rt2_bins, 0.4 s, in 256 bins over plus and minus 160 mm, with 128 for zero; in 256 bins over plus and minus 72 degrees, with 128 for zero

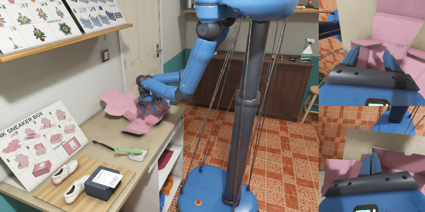R 422 -96 80, -47 -24 -85, -35 93 -8, 7. L 462 94 98, -17 1 -99, 99 -2 -17, 68. Base. Camera -152 1226 807, 38 -80 -46, -91 -41 -3

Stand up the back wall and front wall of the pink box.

0 128 128 128 127 128 127 201 127 128 125 128 119 128 70 128 128 128
